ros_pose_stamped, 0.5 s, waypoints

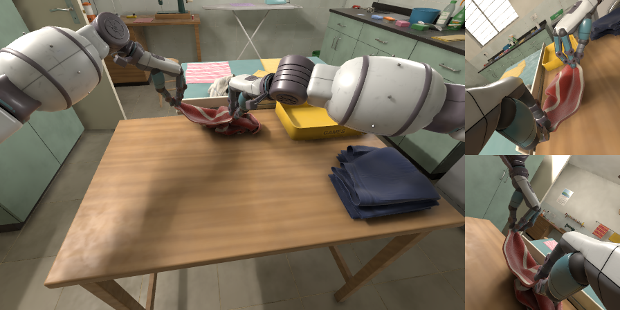R 847 -127 114, 35 15 -93, 85 36 38, 0, tips 21 47 154, 31 63 155, 4 59 154. L 949 63 120, 5 -9 -99, -32 94 -10, 0, tips 19 -44 154, 30 -62 155, 7 -63 155. Base. Head -10 42. Camera 259 -14 463, 73 -13 -67, -17 -99 0
right_pose: {position: {x: 0.8467, y: -0.1270, z: 0.1137}, orientation: {x: 0.542, y: 0.818, z: 0.161, w: 0.108}}
right_gripper: {position: 0.0000}
right_thumb: {thumb_x: 0.0212, thumb_y: 0.0466, thumb_z: 0.1540}
right_index: {index_x: 0.0308, index_y: 0.0631, index_z: 0.1551}
right_middle: {middle_x: 0.0037, middle_y: 0.0589, middle_z: 0.1536}
left_pose: {position: {x: 0.9492, y: 0.0629, z: 0.1198}, orientation: {x: -0.164, y: 0.985, z: -0.049, w: 0.015}}
left_gripper: {position: 0.0000}
left_thumb: {thumb_x: 0.0190, thumb_y: -0.0439, thumb_z: 0.1536}
left_index: {index_x: 0.0304, index_y: -0.0616, index_z: 0.1546}
left_middle: {middle_x: 0.0067, middle_y: -0.0626, middle_z: 0.1549}
base: {forward: 0.0000, left: 0.0000, turn_left: 0.000}
head: {pan: -0.173, tilt: 0.731}

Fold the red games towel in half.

right_pose: {position: {x: 0.8258, y: -0.1367, z: 0.1464}, orientation: {x: 0.518, y: 0.840, z: 0.139, w: 0.083}}
right_thumb: {thumb_x: 0.0262, thumb_y: 0.0861, thumb_z: 0.1358}
right_index: {index_x: 0.0278, index_y: 0.0364, index_z: 0.1424}
right_middle: {middle_x: 0.0066, middle_y: 0.0484, middle_z: 0.1475}
left_pose: {position: {x: 0.9152, y: 0.0746, z: 0.1511}, orientation: {x: -0.227, y: 0.971, z: -0.067, w: 0.018}}
left_thumb: {thumb_x: 0.0260, thumb_y: -0.0830, thumb_z: 0.1362}
left_index: {index_x: 0.0281, index_y: -0.0367, index_z: 0.1418}
left_middle: {middle_x: 0.0069, middle_y: -0.0495, middle_z: 0.1476}
base: {forward: -0.0002, left: -0.0002, turn_left: 0.000}
head: {pan: -0.174, tilt: 0.731}
